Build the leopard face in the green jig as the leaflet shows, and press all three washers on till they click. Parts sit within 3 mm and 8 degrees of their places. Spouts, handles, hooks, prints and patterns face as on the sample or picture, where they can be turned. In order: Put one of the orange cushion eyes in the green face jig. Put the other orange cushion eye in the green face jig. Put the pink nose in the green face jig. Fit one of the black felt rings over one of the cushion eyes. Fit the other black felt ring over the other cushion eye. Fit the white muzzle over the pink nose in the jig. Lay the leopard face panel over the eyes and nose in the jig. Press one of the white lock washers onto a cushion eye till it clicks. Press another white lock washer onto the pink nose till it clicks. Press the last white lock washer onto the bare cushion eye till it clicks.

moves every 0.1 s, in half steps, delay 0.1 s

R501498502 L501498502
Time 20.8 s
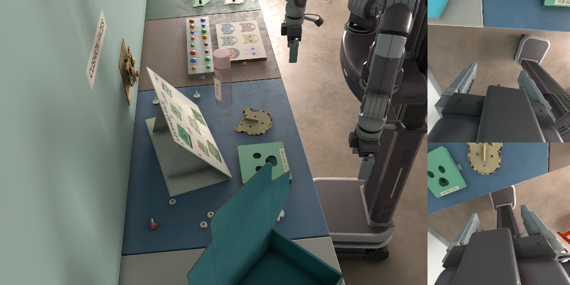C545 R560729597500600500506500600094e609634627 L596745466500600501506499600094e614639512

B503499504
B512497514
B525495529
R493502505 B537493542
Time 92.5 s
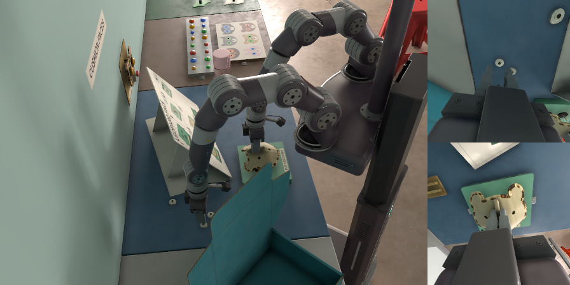C545 R521783524500600500493500600008e558670540 L473795459500600500507500600029e499674468

hold
hold
hold
R504498500
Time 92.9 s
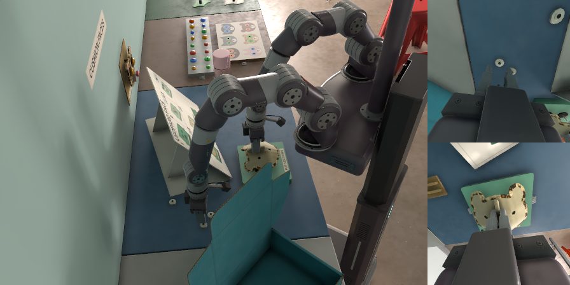C545 R521783524500600500493500600008e558670540 L473795459500600500507500600029e499674467

hold
hold
hold
R501518502500502500500
R500538504
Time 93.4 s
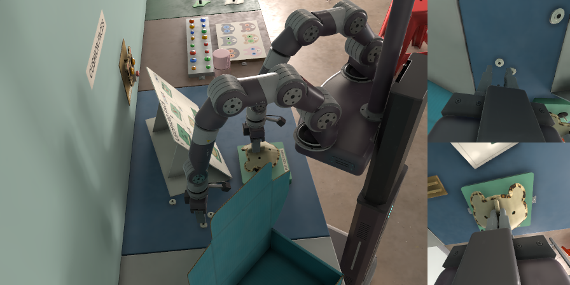C545 R521783524500600500493500600008e558670540 L473795459500600500507500600029e499674467

R500546506500504500500
R500544504
R502536504
R503526501
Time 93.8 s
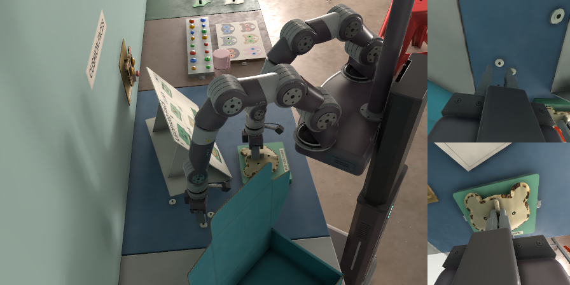C545 R520794525501600500495500600008e555677540 L473795459500600500507500600029e499674468

R503520501
R503516501
hold
R502500499
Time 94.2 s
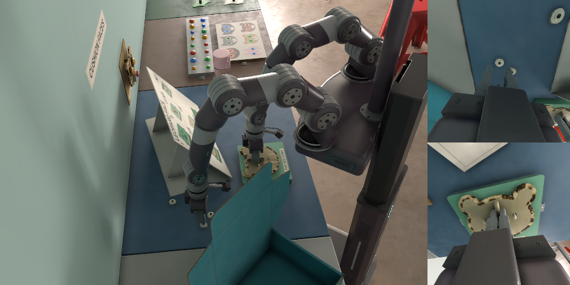C545 R520798525501600500495500600008e553681539 L473795459500600500507500600029e499674467

hold
hold
hold
R503500501501502502512
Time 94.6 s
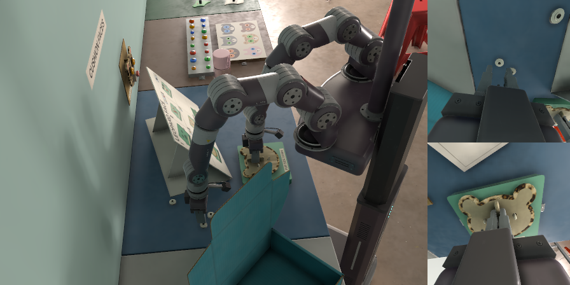C545 R520798525501600500495500600008e553682539 L473795459500600500507500600029e499674468

hold
hold
R503500501498500501500
hold
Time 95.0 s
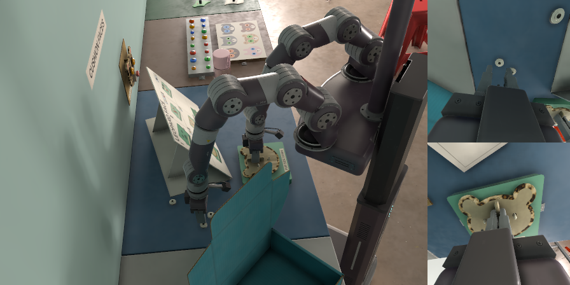C545 R520798525500600501496499600008e553681539 L473795459500600500507500600029e499674467

hold
hold
hold
R504492498
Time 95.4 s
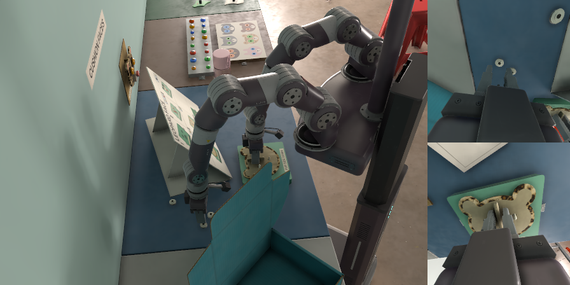C545 R520798525500600500496500600020e553682539 L473795459500600500507500600029e499674467

R502476499
R503462507
R508458525
R515462546
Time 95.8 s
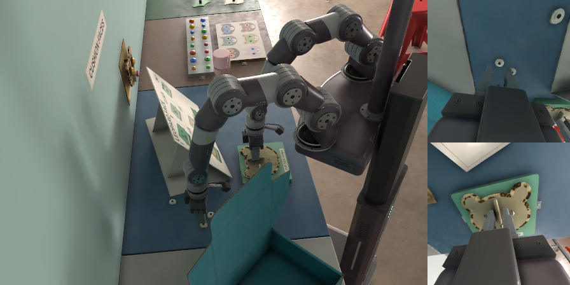C545 R520793526500600500496500600020e555678540 L473795459500600500507500600029e499674467

R523472571
R529482590
R529490596
R530494598
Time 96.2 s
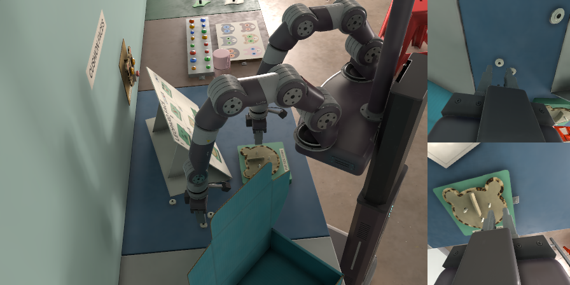C545 R525787543500600499496501600020e557670549 L473795459500600500507499600029e499674468

R529494596
R528494594
R528494594
R526494583
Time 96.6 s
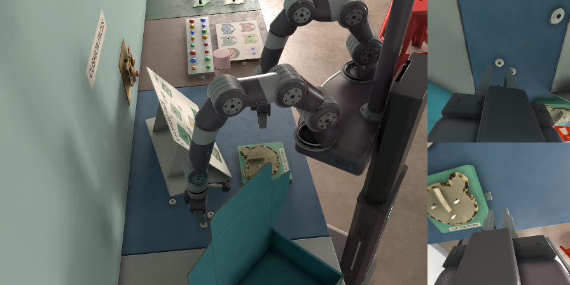C545 R530786564500600499496501600020e558666563 L473795459500600500507499600029e499674467

R518496560
R513498536
R506498515
hold
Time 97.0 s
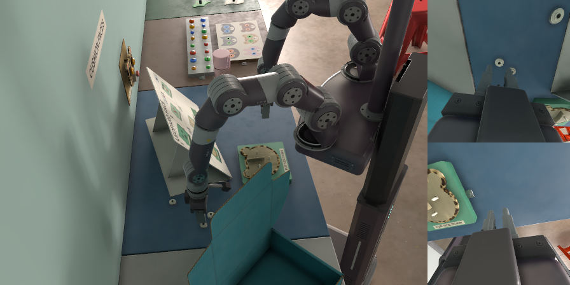C545 R533786575500600499496501600020e560664572 L473795459500600500507500600029e499674467

hold
hold
L502516504498500501492
L502534504
